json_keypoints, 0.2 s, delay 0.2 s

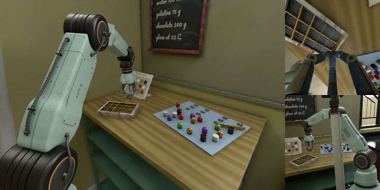R 473 290 109, 5 -2 -100, 56 -82 4, 1, tips 0 -10 147, 7 3 146, -6 4 146. Base. Camera -34 -344 454, 64 67 -39, 71 -70 -3
{"arm": {"points": [466.6, 292.2, 228.5, 467.3, 298.8, 108.2, 478.9, 281.9, 109.1], "thumb": [0.0, -10.4, 146.7], "index": [6.9, 3.4, 145.9], "middle": [-5.7, 3.5, 145.9]}, "base": [0.0, 0.0, 0.000]}

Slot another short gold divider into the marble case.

{"arm": {"points": [443.5, 338.2, 194.7, 439.2, 347.3, 74.7, 449.4, 330.1, 74.7], "thumb": [0.0, 2.2, 140.1], "index": [-1.7, -5.5, 139.7], "middle": [1.3, -5.5, 140.0]}}
